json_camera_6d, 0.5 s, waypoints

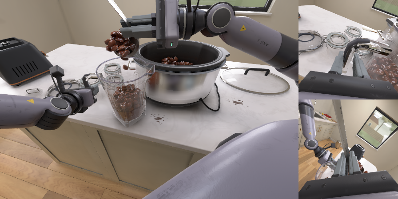R -55 -174 326, -99 2 10, -1 -100 8, 11. L -220 -38 504, 2 -33 94, 100 -7 -4, 29. Camera 438, 0 -74 -67
{"right": {"position": [-0.055, -0.174, 0.326], "rotation": [-0.104, -0.082, -0.991, -0.014, -0.996, 0.084], "gripper": 0.011}, "left": {"position": [-0.220, -0.038, 0.504], "rotation": [-0.080, -0.940, -0.331, 0.997, -0.070, -0.043], "gripper": 0.029}}

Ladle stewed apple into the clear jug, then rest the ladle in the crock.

{"right": {"position": [-0.057, -0.140, 0.334], "rotation": [-0.109, 0.469, -0.876, -0.184, -0.876, -0.446], "gripper": 0.000}, "left": {"position": [-0.220, -0.038, 0.505], "rotation": [-0.078, -0.940, -0.331, 0.997, -0.065, -0.051], "gripper": 0.000}}
